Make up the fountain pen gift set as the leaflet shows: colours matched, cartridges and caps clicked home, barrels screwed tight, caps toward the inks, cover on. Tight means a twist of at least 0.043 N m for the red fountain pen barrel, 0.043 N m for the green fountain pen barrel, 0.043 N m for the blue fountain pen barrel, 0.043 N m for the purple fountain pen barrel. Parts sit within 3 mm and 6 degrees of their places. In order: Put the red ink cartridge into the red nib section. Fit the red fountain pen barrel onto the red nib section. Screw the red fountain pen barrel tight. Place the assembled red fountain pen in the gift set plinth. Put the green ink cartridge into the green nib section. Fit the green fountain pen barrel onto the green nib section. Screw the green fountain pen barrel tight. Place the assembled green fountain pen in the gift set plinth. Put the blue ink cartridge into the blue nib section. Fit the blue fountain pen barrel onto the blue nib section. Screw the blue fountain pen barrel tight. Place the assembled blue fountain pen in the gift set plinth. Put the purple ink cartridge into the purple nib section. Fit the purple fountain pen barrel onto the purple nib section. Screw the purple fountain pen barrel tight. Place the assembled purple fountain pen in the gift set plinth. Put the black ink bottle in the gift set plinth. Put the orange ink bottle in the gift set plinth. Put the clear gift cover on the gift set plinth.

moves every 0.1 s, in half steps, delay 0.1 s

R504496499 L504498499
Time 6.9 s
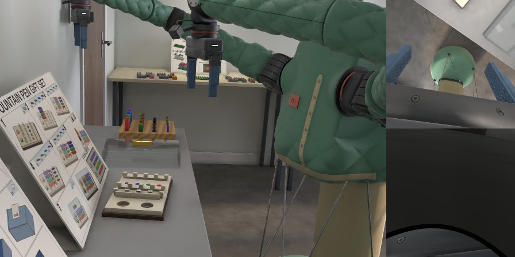C514 R396533648500600500458500591110e478505740 L502545515500600500458500591110e596507433

hold
L502498500
R502498500e491494490 Le492500500
Re492490492 Le491496498
Re490488492 L504498499e491492498
Re490488494 L504500499e491492498
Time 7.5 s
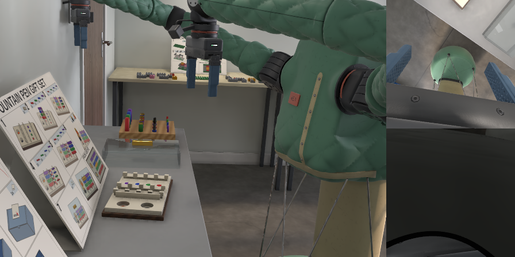C514 R396533648500600500458500591110e479504741 L502545515500600500458500591110e596506433

Re490486494 Le491490498
Re490482494 Le491488498
Re490478494 Le491484496
Re490476494 Le491484496
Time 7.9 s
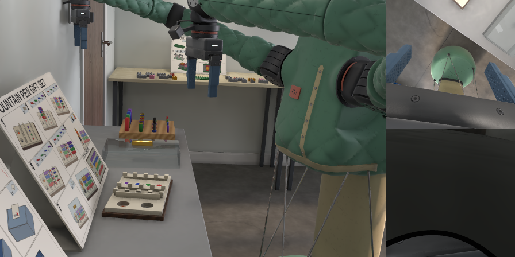C514 R396533648500600500458500591110e478501742 L502545515500600500458500591110e596503432

R504498499e490476494 Le491484496
Re490476494 Le489482496
Re490474494 Le489478496
Re490472494 Le489478496
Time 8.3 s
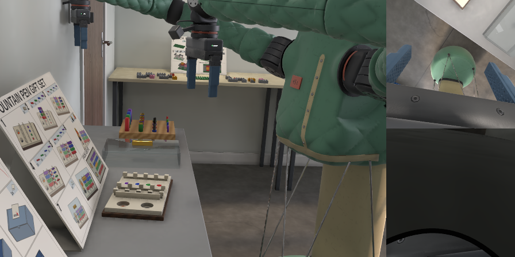C514 R396533648500600500458500591110e478495743 L502545515500600500458500591110e596498431

Re490472492 Le489480496
Re490474492 Le489480498
Re490476492 Le489482498
Re490474492 Le489482498
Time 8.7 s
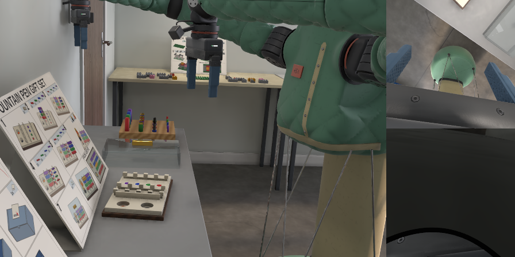C514 R396533648500600500458500591110e478489745 L502546515500600500458500591110e595493430

Re489474490 Le489482498
R504496499e489476490 Le489484498
Re487476491 Le489486498
Re487474491 Le487482499
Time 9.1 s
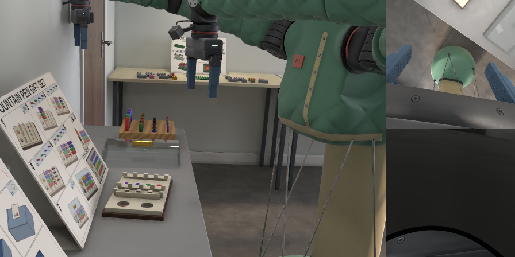C514 R396533648500600500458500591110e478482746 L502546515500600500458500591110e595487429

Re487470489 Le487478499
R504496499e489472488 Le490480500
Re489478488 Le490486500
Re489484486 Le490492500
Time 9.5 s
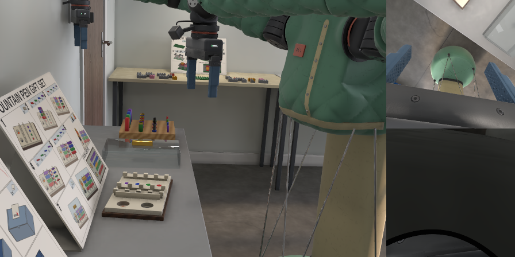C514 R396533648500600500458500591110e477477746 L502546515500600500458500591110e594482429

Re489488486 L502494500e490494500
Re489492486 Le490496500
hold
R504494499
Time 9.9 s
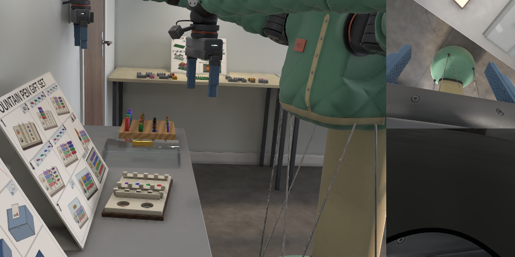C514 R396533648500600500458500591110e477475746 L502545515500600500458500591110e594481429

hold
hold
hold
R508496506 L502496508
R514496517500504500500 L499496521
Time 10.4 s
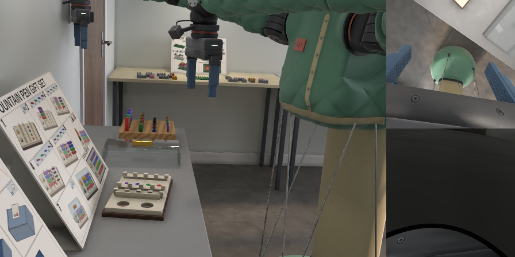C514 R396533648500600500458500591110e478475747 L502545515500600500458500591110e593481429

R524496533500506500500 L493496541
R534496549500508500500 L490494562
R547496569500512500500 L485494586e418486534
R557496583500514500500 L480492599e404482546
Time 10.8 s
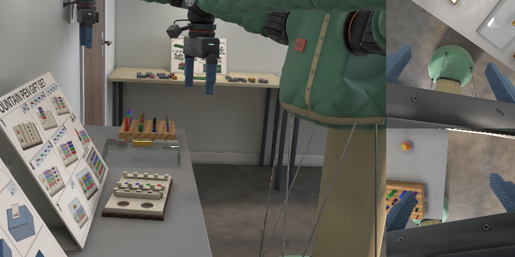C514 R400533655500600500462500593110e482477753 L500545524500600500458500591110e585480432

R565494593500518500500 L477492610e392486557
R568496595500518500500 L479494612e395492560
R569494599500518500500 L478494616e393494567
R568496597502516500500 L479494612e396494574
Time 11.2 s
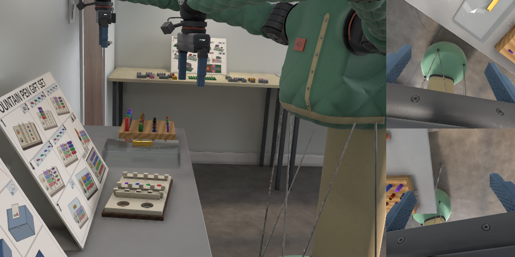C514 R413533675500600500474500597110e498486770 L495544547500600499458501591110e564475443

R567496593502516500500 L478494614e400490579
R562496586500516498500 L478492614e403492585
R553496574500514498500 L478492616e406496590
R540496556502510500500 L477492612e413498593
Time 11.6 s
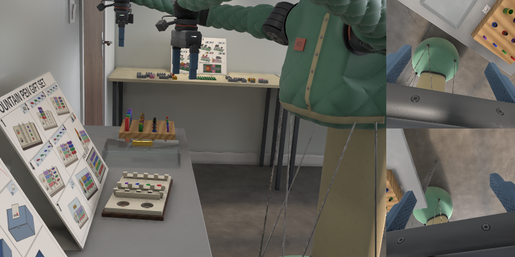C514 R428533697500600499487501599110e519501786 L489543575500600499458501591110e539471464

R527496537502506500500 L477494612e418496596
R517496519500504500500 L479492604
R512496507 L483494591
L490494568
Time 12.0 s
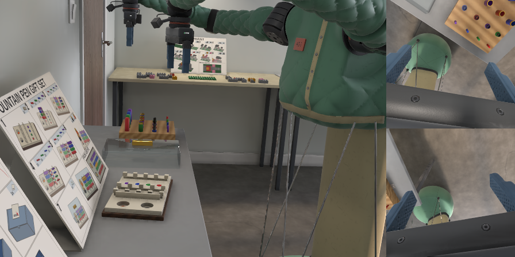C514 R433533705499600500492500600110e524505788 L484542599501600499458501591110e524470483

L494494545
L496496526
L501498512
hold
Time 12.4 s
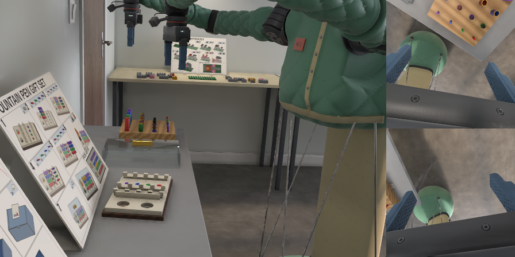C514 R433533705500600500492500600110e524505788 L482542609500600500458500591110e520470489

R502496500
hold
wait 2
R504494499 L503494497
R505492497 L505494497
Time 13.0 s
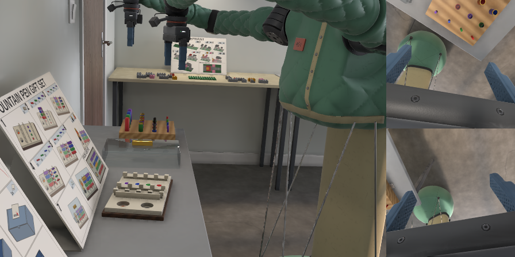C514 R433533705500600500492500600110e524505788 L482542609500600500458500591110e520470489

hold
L504496499
hold
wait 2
R504496499 L504498501502498500500
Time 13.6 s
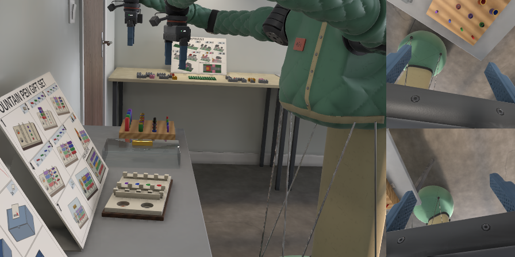C514 R433532705500600500492500600110e524504788 L482541609500600500458500591110e520470489

L507498504504496499500e495506505
L511498510507492496500e496502507
L514498517509488494500e494506508
L518500523512484491500e493512506
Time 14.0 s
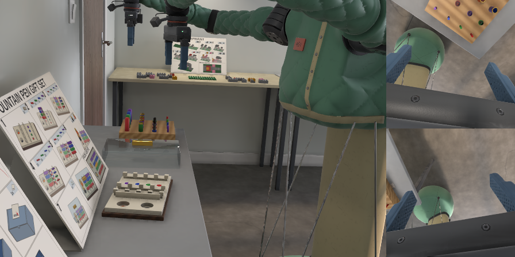C514 R433532705500600500492500600110e524505788 L483542610502600504454498589110e520469489

L519500528516482490500e493518504
L522498532518478488500e493518504
L525496537521472483500e493520504
L527494543522468480500e493520504
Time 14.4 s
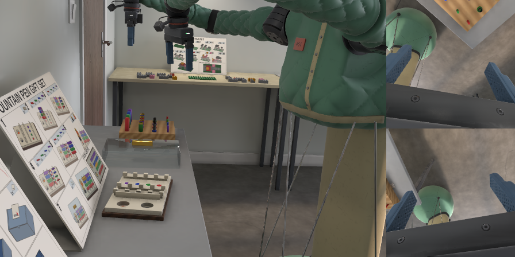C514 R433532705500600500492500600110e524504788 L487542617509598516441493580110e520471489

L528490547523466476500e493520504
L529484553524462472500e491522506
L528480555525456467500e492526502
L526474556527452465500e494524501
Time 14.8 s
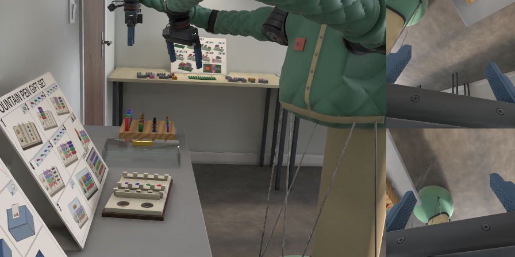C514 R433532705500600500492500600110e524504788 L493540628520591536420494560110e520474488

L522468558527450459500e494528499
L518462559528448452500e494530499
L510456559527444448500e494532499
L503450557526442444500e494534499
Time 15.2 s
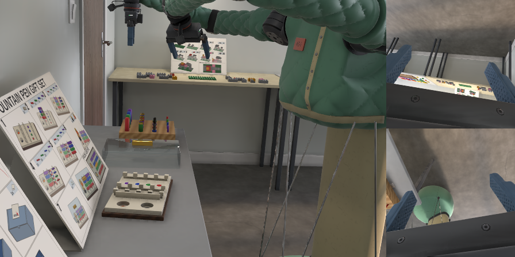C514 R433532705500600500492500600110e524505788 L496533641528573562405515526110e520477487

L495446557526440436500e492534502
L485444551525440430500
L476442545524440427500
L463442535525440422500
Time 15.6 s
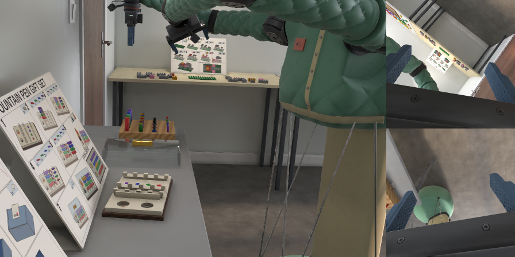C514 R433532705500600500492500600110e524505788 L495524651526551582415553494110e519480487

L453448528524440418500
L443454520525442414500
L433460514526442410500
L427470505525442408500
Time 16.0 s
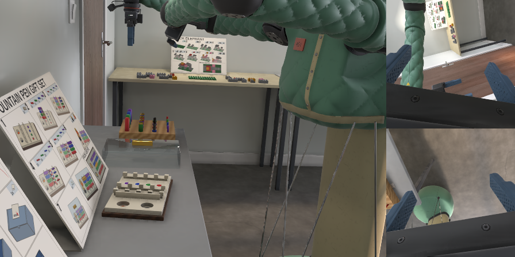C514 R433532705500600500492500600110e524505788 L482512658505521598478596480110e519487485

L425480495525444408500
L422492490526444403500
L423504486526446403500
L424514483526446403500e489512515
